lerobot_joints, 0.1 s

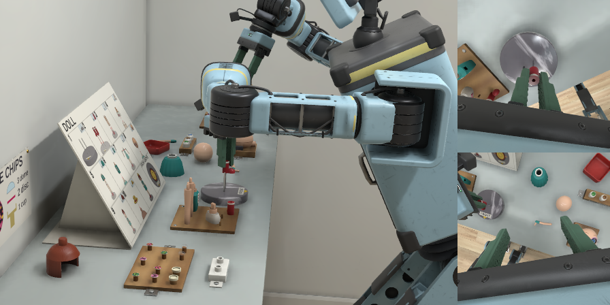R joints 123 61 -62 130 -82 95 -140, 421 -225 272, 37 21 -90, 50 -86 1, 80. L joints 117 12 -90 100 -89 91 -136, 433 -15 92, 0 0 -100, -70 -72 0, 15. Torso joints 410. Base. Camera 275 1758 657, 8 -95 -29, -99 -10 4
{"right_j1.pos": 122.9, "right_j2.pos": 60.6, "right_j3.pos": -61.9, "right_j4.pos": 129.5, "right_j5.pos": -82.4, "right_j6.pos": 94.7, "right_j7.pos": -139.6, "right_grip.pos": 73, "left_j1.pos": 117.1, "left_j2.pos": 11.8, "left_j3.pos": -89.6, "left_j4.pos": 99.9, "left_j5.pos": -88.8, "left_j6.pos": 90.5, "left_j7.pos": -136.0, "left_grip.pos": 14, "t1.pos": 410.1, "forward.pos": 0.0, "left.pos": 0.0, "turn_left.pos": 0.0}

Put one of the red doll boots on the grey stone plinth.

{"right_j1.pos": 122.9, "right_j2.pos": 60.6, "right_j3.pos": -61.9, "right_j4.pos": 129.5, "right_j5.pos": -82.4, "right_j6.pos": 94.7, "right_j7.pos": -139.6, "right_grip.pos": 73, "left_j1.pos": 115.4, "left_j2.pos": 11.8, "left_j3.pos": -91.0, "left_j4.pos": 99.9, "left_j5.pos": -90.7, "left_j6.pos": 89.1, "left_j7.pos": -136.0, "left_grip.pos": 0, "t1.pos": 410.1, "forward.pos": -0.1, "left.pos": 0.0, "turn_left.pos": 0.0}
